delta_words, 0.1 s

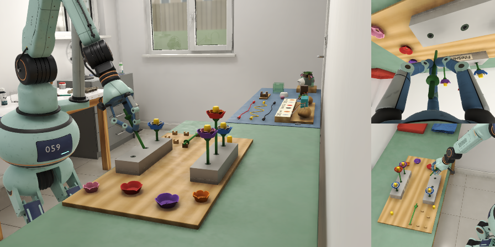R -165 263 1007, 42 85 -32, 86 -26 43, 5, tips 0 -8 146, 12 6 145, -8 5 147. Base. Camera 406, -1 25 97, 100 3 0

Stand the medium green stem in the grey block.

R right 1 near 4 tipaway 10 cw 8 close 5t501501500i497499499m502500499
